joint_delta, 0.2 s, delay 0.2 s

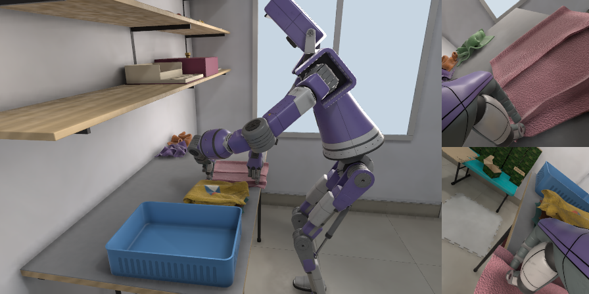R joints 55 15 -77 105 39 -60 -6, 287 142 16, 0 0 -100, 8 100 0, 0, tips 16 39 122, 17 55 123, 7 45 63, -10 42 56. L joints 73 38 -67 70 99 -62 -76, 502 152 17, 0 0 -100, 0 100 0, 0, tips 16 -38 122, 17 -54 123, 6 -44 63, -10 -42 56. Torso joints 452. Base. Camera 181 1299 569, 21 -92 -32, -98 -21 -3

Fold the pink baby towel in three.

R503505503510504493502500t501513495i502488495m500500500r500500500 L503499500506498499509500t501484494i502513495m500500500r500499500 B500500500
